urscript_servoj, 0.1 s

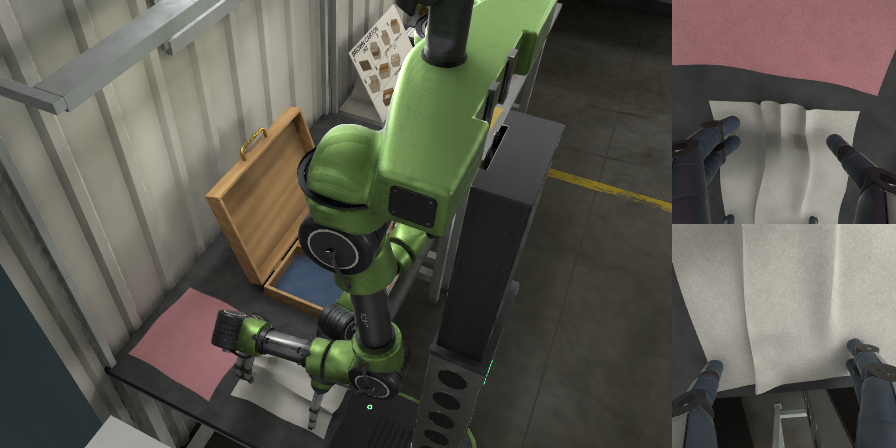R joints -78 -5 87 11 -43 162, 151 176 15, 0 -1 -100, 0 -100 1, 126, tips 0 -76 145, 12 75 146, -12 76 146. L joints 5 -17 102 40 -89 83, 344 172 41, 0 0 -100, 1 -100 0, 94, tips 0 56 145, 12 -55 147, -12 -55 147. Torso joints 812. Base. Camera -185 785 1357, 31 -61 -73, -89 -45 0
servoj([-1.3593, -0.0956, 1.5166, 0.2002, -0.7513, 2.8284]) # right
rq_move(0) # right
set_thumb([0.000, -0.076, 0.145]) # right
set_index([0.012, 0.075, 0.146]) # right
set_middle([-0.012, 0.076, 0.146]) # right
servoj([0.0809, -0.2939, 1.7717, 0.6955, -1.5496, 1.4560]) # left
rq_move(65) # left
set_thumb([0.000, 0.056, 0.145]) # left
set_index([0.012, -0.055, 0.147]) # left
set_middle([-0.012, -0.055, 0.147]) # left
set_torso([0.812])
set_base([0.000, 0.000, 0.0000])

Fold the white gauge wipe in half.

servoj([-1.3597, -0.0981, 1.5352, 0.1958, -0.7697, 2.8336]) # right
set_thumb([0.000, -0.073, 0.146]) # right
set_index([0.012, 0.074, 0.147]) # right
set_middle([-0.012, 0.075, 0.146]) # right
rq_move(108) # left
set_thumb([0.000, 0.043, 0.145]) # left
set_index([0.012, -0.044, 0.147]) # left
set_middle([-0.012, -0.043, 0.147]) # left
set_base([0.000, 0.000, -0.0001])
